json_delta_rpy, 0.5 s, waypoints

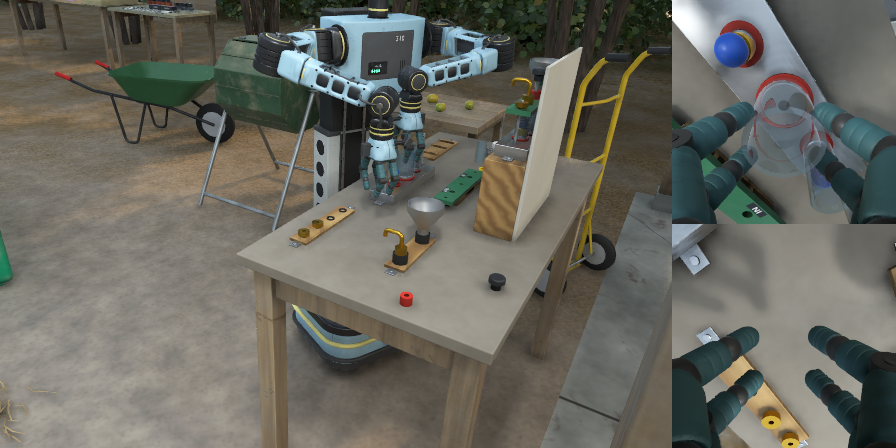R 483 -278 940, 0 0 -100, 100 -7 0, 33, tips 19 -25 131, 19 25 131, -19 24 131, -19 -24 131. L 326 -64 943, 0 1 -100, -99 16 0, 40, tips 19 28 131, 19 -29 131, -19 -28 131, -19 28 131. Base. Camera 1504 -1045 1481, -75 47 -46, 52 85 3

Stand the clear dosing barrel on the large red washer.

{"right": {"position": {"x": 0.3, "y": 9.9, "z": 9.1}, "rotation": {"roll": 0.1, "pitch": 0.1, "yaw": 1.5}, "index": {"index_x": 0.0, "index_y": 0.1, "index_z": -0.1}, "middle": {"middle_x": 0.0, "middle_y": 0.3, "middle_z": 0.1}, "ring": {"ring_x": 0.0, "ring_y": -0.4, "ring_z": 0.5}}, "left": {"position": {"x": -0.4, "y": 0.5, "z": -2.2}, "rotation": {"roll": 0.0, "pitch": 0.0, "yaw": 0.1}, "grip": 0.23, "thumb": {"thumb_x": 0.0, "thumb_y": -2.0, "thumb_z": -1.0}, "index": {"index_x": 0.0, "index_y": 3.0, "index_z": -1.0}, "middle": {"middle_x": 0.0, "middle_y": 3.0, "middle_z": 0.0}, "ring": {"ring_x": 0.0, "ring_y": -3.5, "ring_z": 0.0}}, "base": {"forward": 0.1, "left": 0.0, "turn_left": 0.0}}
